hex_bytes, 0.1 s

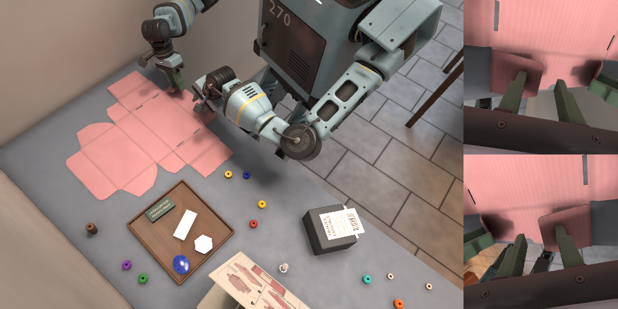R -123 923 837, 31 90 -30, -66 43 61, 40. L -37 924 756, -32 91 28, -66 -42 62, 40. Base. Camera 976, 7 86 51, 100 -8 0

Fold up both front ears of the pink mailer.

8328636F76DD8057F9A288447976F992D7FD805A34800800800
